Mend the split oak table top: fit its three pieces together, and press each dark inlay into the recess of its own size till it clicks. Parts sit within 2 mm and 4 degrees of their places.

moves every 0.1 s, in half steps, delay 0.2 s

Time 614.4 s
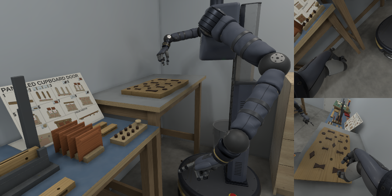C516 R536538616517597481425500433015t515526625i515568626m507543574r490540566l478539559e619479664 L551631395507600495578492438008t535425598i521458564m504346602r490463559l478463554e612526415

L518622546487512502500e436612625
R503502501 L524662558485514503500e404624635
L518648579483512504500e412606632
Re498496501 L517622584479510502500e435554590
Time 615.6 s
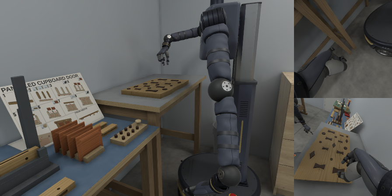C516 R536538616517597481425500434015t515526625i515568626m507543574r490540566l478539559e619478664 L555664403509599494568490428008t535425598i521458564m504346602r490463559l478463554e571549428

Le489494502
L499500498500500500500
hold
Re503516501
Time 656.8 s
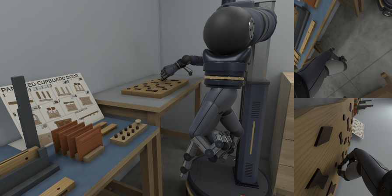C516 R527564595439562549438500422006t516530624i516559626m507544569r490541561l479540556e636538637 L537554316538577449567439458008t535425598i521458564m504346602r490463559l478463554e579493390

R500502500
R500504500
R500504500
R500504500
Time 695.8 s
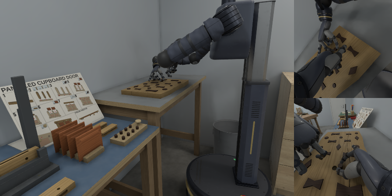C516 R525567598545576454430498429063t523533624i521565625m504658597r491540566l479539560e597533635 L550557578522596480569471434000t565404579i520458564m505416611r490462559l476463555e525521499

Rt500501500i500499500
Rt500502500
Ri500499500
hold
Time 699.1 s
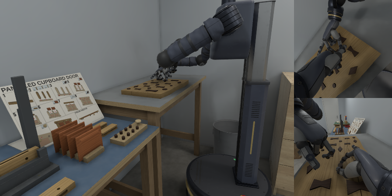C516 R531567597531575441423484438061t524535624i522565626m504658597r491540566l479539560e612537637 L550557578521596480569471434000t565404579i520458564m505416611r490462559l476463555e525521499

R501500497506494494500
hold
R500502500
hold
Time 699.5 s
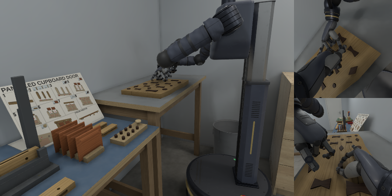C516 R531567596538575446426490434061t524535624i522565626m504658597r491540566l479539560e608536637 L550557578522596480569471434000t565404579i520458564m505416611r490462559l476463555e525521499

R499502498
hold
hold
hold
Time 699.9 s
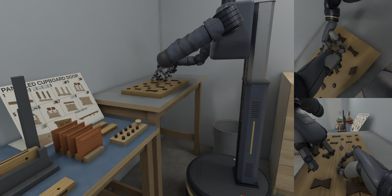C516 R531567596538575446426490434061t524535624i522565626m504658597r491540566l479539560e607536637 L550557578522596480569471434000t565404579i520458564m505416611r490462559l476463555e525521499

R501500502 L483508514500508500500
L468514528500514500500e491478508
L469516532500510500500e487466513
L474516529e489466517
L481512522e492474513
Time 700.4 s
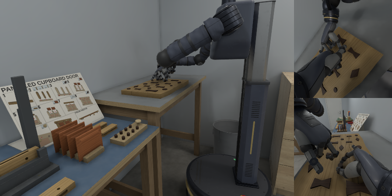C516 R531567596537576446426490434061t524535624i522565626m504658597r491540566l479539560e608536637 L547559581520596479566470431000t565404579i520458564m505416611r490462559l476463555e524519500

L487508513e494480509
L493506507
L497504502
hold
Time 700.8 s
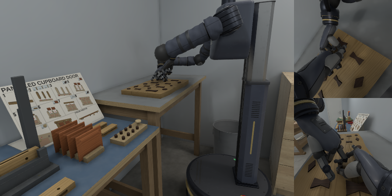C516 R531567596538575446426490434061t524535624i522565626m504658597r491540566l479539560e608536637 L542561586520596478565470430000t565404579i520458564m505416611r490462559l476463555e522513502

hold
L502504499
L502508499
L500508500
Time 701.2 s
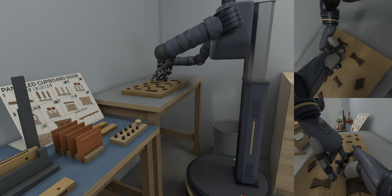C516 R531567596538575446426490434061t524535624i522565626m504658597r491540566l479539560e608536637 L542562587520596479565471430000t565404579i520458564m505416611r490462559l476463555e522513502

L500506500
hold
L502502499
L502504499
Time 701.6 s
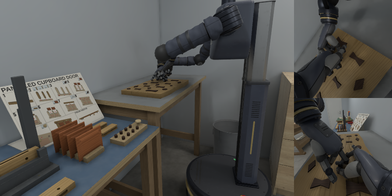C516 R531567596538575446426490434061t524535624i522565626m504658597r491540566l479539560e608536637 L542564587520596479565471430000t565404579i520458564m505416611r490462559l476463555e522513502

L500506500
hold
L499506498
hold
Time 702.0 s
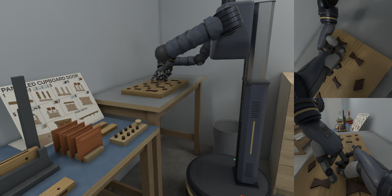C516 R531567596537576446426490434061t524535624i522565626m504658597r491540566l479539560e608536637 L542564587520596479565471430000t565404579i520458564m505416611r490462559l476463555e523514502

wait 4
L502502499
L502500499498500501500
L501500497
L502500496501500502500
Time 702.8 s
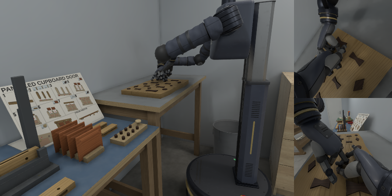C516 R531567596538575446426490434061t524535624i522565626m504658597r491540566l479539560e608536637 L542564587519596479565472429000t565404579i520458564m505416611r490462559l476463555e523514502

L502500496504500502500
L502502496504500502500
L502502496504500502500
L502504496504500502500
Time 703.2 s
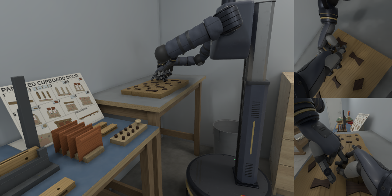C516 R531567596538575446426490434061t524535624i522565626m504658597r491540566l479539560e608536637 L542564586517597481565474429000t565404579i520458564m505416611r490462559l476463555e522514502

L502504499
L502504499
L502506499500500500500
hold
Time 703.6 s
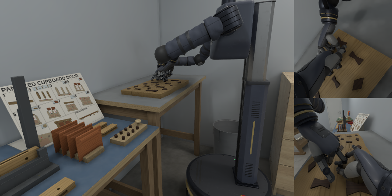C516 R531567596538576446426490434061t524535624i522565626m504658597r491540566l479539560e608536637 L543565586516597483566477428000t565404579i520458564m505416611r490462559l476463555e522515500

L500506500
hold
hold
hold
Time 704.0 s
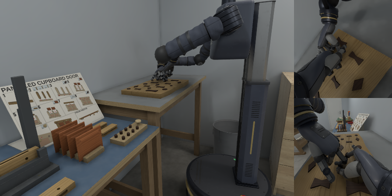C516 R531567596537576446426490434061t524535624i522565626m504658597r491540566l479539560e608536637 L543565586515597483566478428000t565404579i520458564m505416611r490462559l476463555e522515500

hold
L502506499
L501508497
L501510497499500498500
L501512497
hold
L502510499497500499500
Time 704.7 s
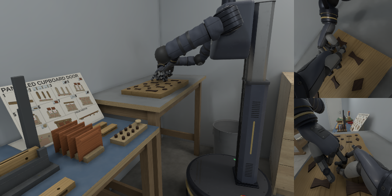C516 R531567596537576446426490434061t524535624i522565626m504658597r491540566l479539560e608536637 L543566586515598484566478428000t565404579i520458564m505416610r490462559l476463555e522515500

hold
L501508497
hold
hold
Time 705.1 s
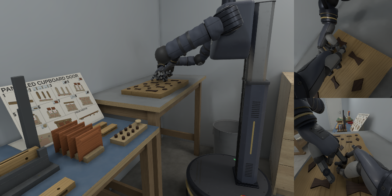C516 R531567596537576446426490434061t524535624i522565626m504658597r491540566l479539560e608536637 L543566586513598484566479428000t565404579i520458564m505416610r490462559l476463555e522515500

Rt501498500i500501500
Ri499501500
Ri499501500
Ri500501500
hold
Ri500501500
Ri500501500
hold
Ri500501500
Ri500501500
hold
Ri500501500
Ri500501500
R498498504 L501510497
R496496505i500501500
R493494507i500501500 L501514497
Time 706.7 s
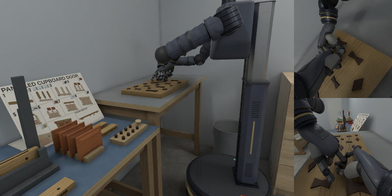C516 R531567596537576446426490434065t525533624i521569626m504658597r491540566l479539560e608536637 L543566586514598484566479428000t565404579i520458564m505416610r490462559l476463555e522515500

R489494509i500501500 L501516497
R489494512i500501500 L501518497
R489494512i500501500 L499518498
R489494509i500501500 L499520496
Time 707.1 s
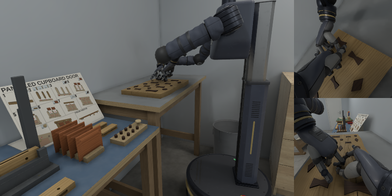C516 R530566598537576446426490434065t525533624i521570626m504658597r491540566l479539560e606535637 L543566586513598485566480428000t565404579i520458564m505416610r490462559l476463555e522516500

R491496508i500501500 L499522496
R493498507i500501500 L499524496
Ri500501500 L499526496
R497500502i500501500
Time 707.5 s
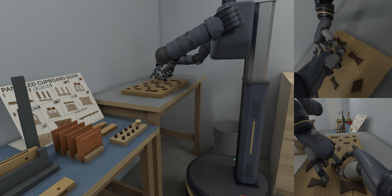C516 R528564600537576446426490434066t525533624i521571626m504658597r491540566l479539560e604534637 L543567586512598486566481428000t565404579i520458564m505417609r490462559l476463555e523516500

Ri500501500
Ri500501500
Ri500501500
Ri500501500
Ri500501500
Ri500501500
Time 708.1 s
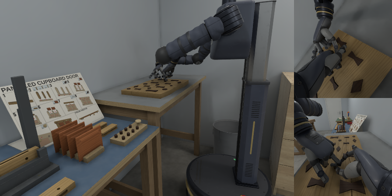C516 R528564600537576446426490434067t525533624i521574626m504658597r491540566l479539560e604534637 L543567586511598486567482428000t565404579i520458564m505417609r490462559l476463555e523516500

hold
hold
hold
R497502502
R495504503
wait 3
R494500506 L498528494
R493498512 L498532494492500491500
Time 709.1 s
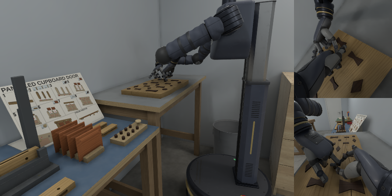C516 R527564600537576446426490434067t525533624i521574626m504658597r491540566l479539560e603534637 L543567586511598486567482428000t565404579i520458564m505417609r490462559l476463555e523516500

R493498514 L500538493
R490500514 L499536496
R490500511 L501540494
R494500509 L502544492
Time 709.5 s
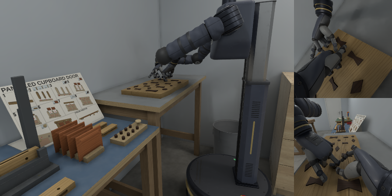C516 R526563602537576446426490434067t525533624i521574626m504658597r491540566l479539560e602533637 L543568586511598487567483427000t565404579i520458564m505418608r490462559l476463555e523517499

R494502506 L502544492
L502542492487500487500
hold
hold
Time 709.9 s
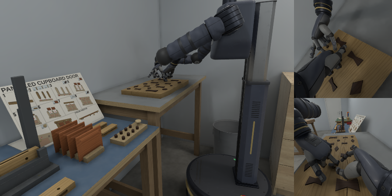C516 R526563603537576446426490434067t525533624i521574626m504658597r491540566l479539560e601533637 L542569587510599488567485427000t565404579i520458564m505419606r490462559l476463555e523518499

hold
hold
R494504506
hold
hold
R496504505
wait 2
L502534492
L502526492
L500518493
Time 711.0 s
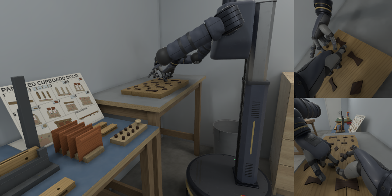C516 R526563603537576446426490434067t525533624i521574626m504658597r491540566l479539560e601533637 L542569587510599488567485427000t565404579i520458564m505419606r490462559l476463555e523518499

L501510494
L502502496492498491500
L501496497e498490504
L501488497e495486503
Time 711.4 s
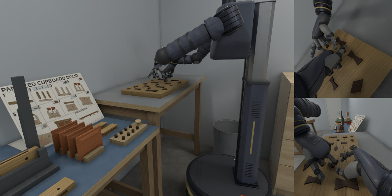C516 R525563604537576446426490434067t525533624i521574626m504658597r491540566l479539560e601533637 L543568586512598486566481428000t565404579i520458564m505417609r490462559l476463555e523517499

L501478494
L507466488
L508462480
L511464466
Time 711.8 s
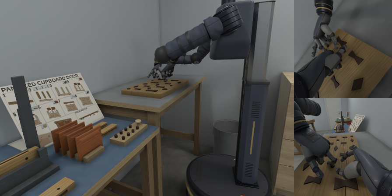C516 R525563604538575446426490434067t525533624i521574626m504658597r491540566l479539560e601533637 L543565585515598484566478429000t565404579i520458564m505415611r490462559l476463555e522515500

L512468456
L510478460
L505488471
L503496486
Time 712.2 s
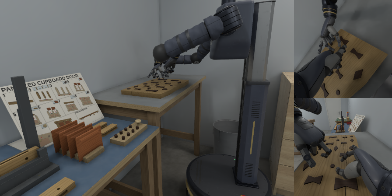C516 R525563604537575446426490434067t525533624i521574626m504658597r491540566l479539560e601533637 L545557579515597484566478429000t565404579i520458564m505416611r490462559l476463555e519513496

L502500496
hold
hold
R496480501505506504500i500499499m500496505 L491480489i501496508m500519488r499497509l497498507
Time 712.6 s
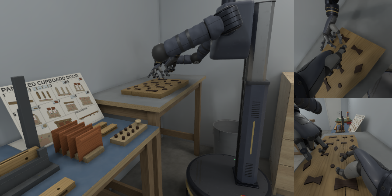C516 R525563604538575446426490434067t525533624i521574626m504658597r491540566l479539560e601533637 L546555575515597483566478429000t565404579i520458564m505416611r490462559l476463555e518513493

R491462501511512505500 L479460475i502482529m500508497r498484531l494488524
R486462497516518506500 L463454455501496502500i502471536m500501500r497467541l494477531e477470453
R481470489519524507500 L449460437502492503500i501475525r498469531
R476480482519528504500 L438472428504490502500r499481511l497485510
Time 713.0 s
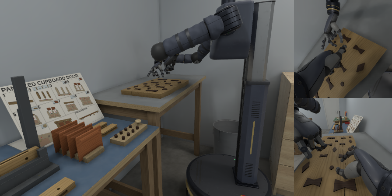C516 R524559604534578448423491437065t525533624i521573625m504654601r491540566l479539560e603531639 L544551572515597483566477429000t565404579i521454576m505428604r489459572l474460565e517510490

R474488479518530502500 L436486425504488502500i500492503r500493503l499493503
R476494478518530502500e505490508 L436490425502488503500
R476496478519528500500 L437490426502488503500l500498501
R474496479518528498500 L437492426502488503500
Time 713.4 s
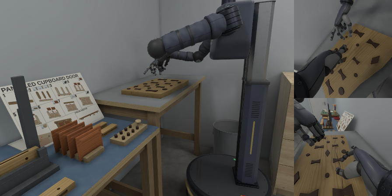C516 R518555601521586454412496453065t525533624i521573625m504654602r491540566l479539560e606530641 L531545557514598487572481433000t565404579i522428601m505423608r487429602l469438588e513507472

R475498476518530498500 L438492424502488503500
R475498476518530495500 L440492420502486503500e517482405
R473496477518530495500 L443494420503486505500e523480411
R473498477517530493500 L445496419503488505500
